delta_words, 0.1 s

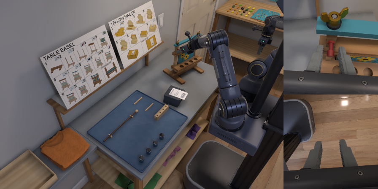R 822 876 1368, 0 100 0, 62 0 79, 32. L 274 898 1409, -46 67 58, 79 0 62, 27. Base. Camera 1159, 0 69 73, 100 0 0

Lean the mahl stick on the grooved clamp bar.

R right 0 L right 1 up 1 near 2 tipaway 0
